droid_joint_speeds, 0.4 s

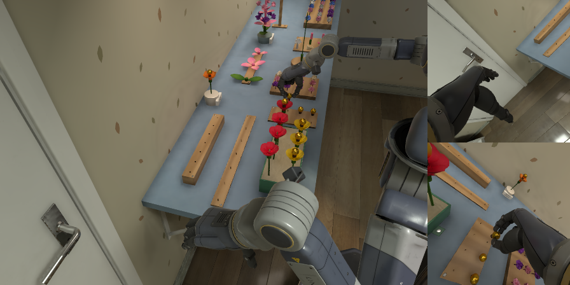R joints 76 66 -93 87 67 -50 -3, 520 -355 107, 0 0 -100, 97 25 0, 18, tips 15 30 124, 24 62 125, 6 63 125, -10 40 64, -22 39 57. L joints 90 52 -37 119 67 -111 -4, 334 421 303, 0 0 -100, -100 0 0, 96, tips 15 12 123, 21 -106 124, 4 -106 125, -13 -107 122, -28 -104 102. Torso joints 589. Base. Camera 148 676 872, 43 -59 -69, -84 -54 -6

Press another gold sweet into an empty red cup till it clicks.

[-0.11, 0.29, 0.22, 0.55, -0.07, -0.41, 0.66, 0.85, 0.000, 0.000, 0.000, 0.000, 0.000, 0.000, 0.000, 0.000, 0.000, 0.000, 0.000, 0.000, 0.000, 0.000, 0.000, 0.00, 0.00, 0.00, 0.00, 0.00, 0.00, 0.00, 0.00, 0.000, 0.000, 0.000, 0.000, 0.000, 0.000, 0.000, 0.000, 0.000, 0.000, 0.000, 0.000, 0.000, 0.000, 0.000, 0.000, 0.000, 0.000, 0.000]
